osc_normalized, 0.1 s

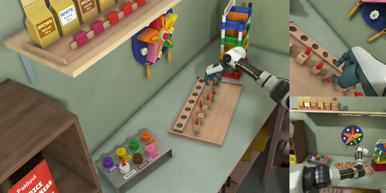R 479 -660 143, 4 1 -100, 100 3 4, 12, tips 15 27 124, 15 67 125, 6 43 74, -10 40 66, -21 39 60. Base. Camera 228 701 1250, 33 -69 -65, -93 -35 -10

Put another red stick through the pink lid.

[-0.007, -0.018, -0.015, 0.000, 0.000, 0.000, 0.73, 0.000, 0.000, 0.000, 0.000, 0.000, 0.000, 0.000, 0.000, 0.000, 0.000, 0.000, 0.000, 0.000, 0.000, 0.000, 0.000, 0.000, 0.000]
